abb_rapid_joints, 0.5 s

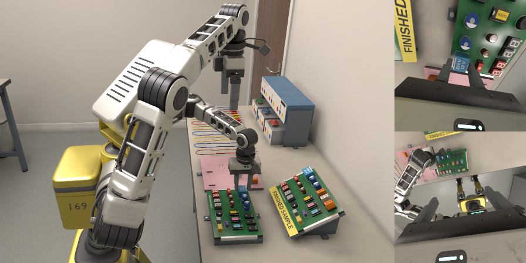R joints 160 -12 -130 48 -8 109 -132, 338 52 476, 0 0 -100, 0 -100 0, 110. L joints 90 47 -98 102 88 -82 143, 446 201 53, 0 0 -100, -100 5 0, 37. Torso joints 414. Base. Camera 149 -753 793, 11 88 -46, 99 -12 1
T_ROB_R: MoveAbsJ [160.4,-12.4,-130.1,48.3,-7.6,109.5,-132.0], vmax, fine, tool0;
T_ROB_R: g_MoveTo 110.0;
T_ROB_L: MoveAbsJ [90.2,46.9,-98.2,102.4,88.4,-81.9,142.9], vmax, fine, tool0;
T_ROB_L: g_MoveTo 36.9;
Set_torso [413.9];
Set_base [0.0,0.0,0.0];

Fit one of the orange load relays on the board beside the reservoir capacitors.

T_ROB_R: MoveAbsJ [160.4,-12.4,-130.1,48.5,-7.6,109.4,-131.9], vmax, fine, tool0;
T_ROB_L: MoveAbsJ [92.5,51.1,-97.8,99.2,90.7,-83.7,104.3], vmax, fine, tool0;
